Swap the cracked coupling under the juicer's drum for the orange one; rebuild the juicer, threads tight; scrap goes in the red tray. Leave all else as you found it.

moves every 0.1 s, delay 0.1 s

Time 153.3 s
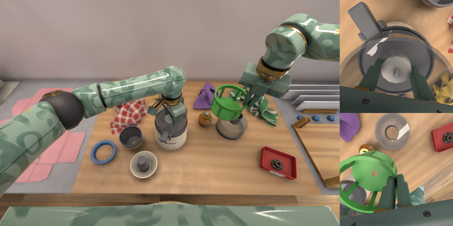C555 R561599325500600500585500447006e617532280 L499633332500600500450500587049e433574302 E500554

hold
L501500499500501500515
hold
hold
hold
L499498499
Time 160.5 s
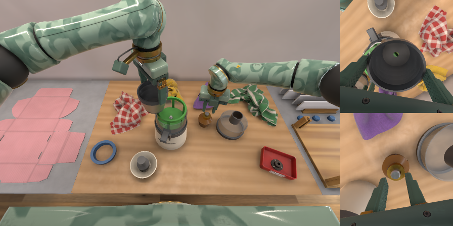C555 R540640348500600500597500477032e587554301 L485592331499600500444500583099e417545307 E500554

hold
R500499500
R500500500 L502499500
R499506500 L512499500
R499513500 L524500500
R500515500 L533507500
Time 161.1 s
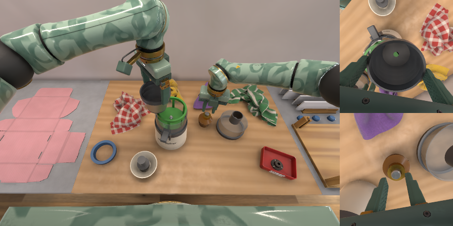C555 R540641348500600500597500477032e586555301 L487592332500600500444500583099e420546308 E500554

R501514499 L533516500
R500508499 L522529499
L508537499
L500536499e500531494
L499527499
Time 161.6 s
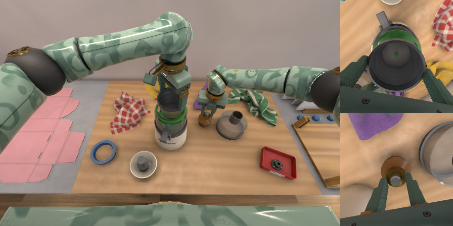C555 R540647348500600500597500476032e584558301 L499603332499600500444500583099e431553308 E500554

L500519499
L500512499
L500506499
hold
hold
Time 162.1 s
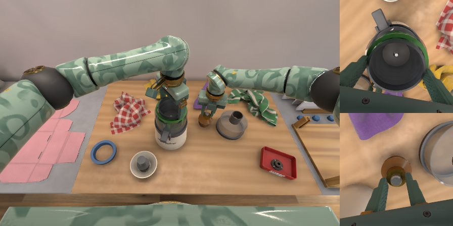C555 R540646348500600500597500476032e585558301 L499612332500600500444500583099e432561307 E500554

R500500500 L499500499500500500490
hold
hold
R500500499500499500468 L499500500500500500511
hold
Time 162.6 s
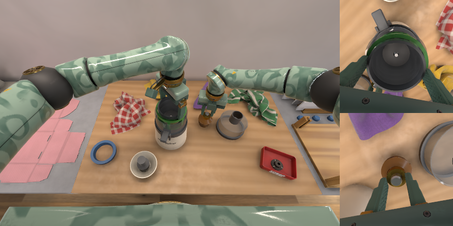C555 R540647348500600500597500476032e584558301 L499612332500600500444500583099e431561307 E500554

hold
R500499500
R500497500 L500497499500499500500
R500487500500499500500 L501487499500496500500
R499474500500498500500 L498478498500493500493
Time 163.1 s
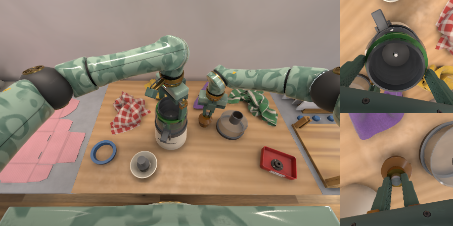C555 R540646348500600500597500477019e584558301 L499612332500600500443500582110e431561307 E500554

R498459500500496500500 L483478494500488500500
R497448498500495500500 L465484489500484500491
R492443496500494500500 L451492486500483500500
R487443494500494500500e504470501 L446500484500482500490
R483444493500494500500 L446510484500482500500
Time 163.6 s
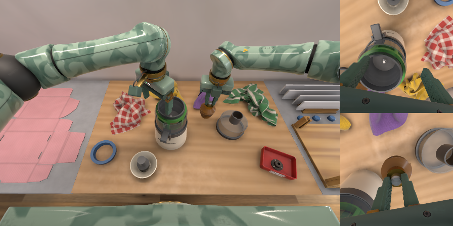C555 R538623347500600500599500486019e589545301 L484604328500600500425500566084e418553306 E500554

R482443493500494500500 L447519484499482500491
R481444492500494500500 L451528485499482500500
R479445491500493501500 L455535486500482500491
R474447489500493501500 L457538486500482501500
R469454487499493500500 L459537487500483501491
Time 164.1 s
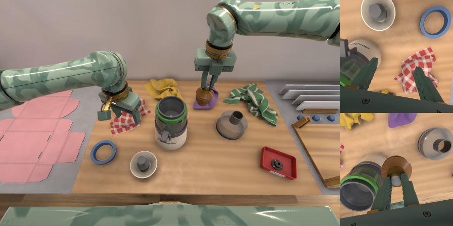C555 R529595343500600500600500497019e588529301 L459617320500600500407500537066e393558294 E500554

R461466483500492500500 L459538487500483500500
R456479481500492500500 L457539487500482500491
R462493483500494500500 L457538487500483500500
R474501489500497500500 L459537487500483500491
R488503494 L459537487500483500500
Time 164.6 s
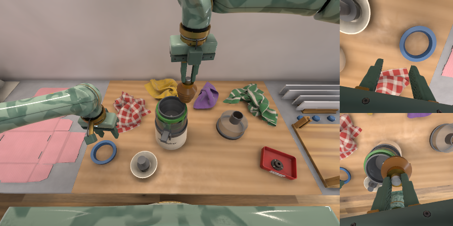C555 R510583336500600500600500509019e576520304 L437637314500600500400500507039e379566278 E500554

R496501498500499501500 L459537488500483500491
R500499499 L460536488500483500500
R500499499500500500500 L462534488501484501496
L468528490501487501500
L478519493500491500500
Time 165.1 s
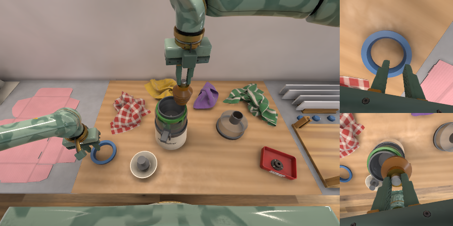C555 R507584335500600500600500510019e574521304 L416656308500600500403500476026e371568264 E500554

R501498500 L489509496
hold
hold
hold
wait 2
R489499496500497500500 L501509500
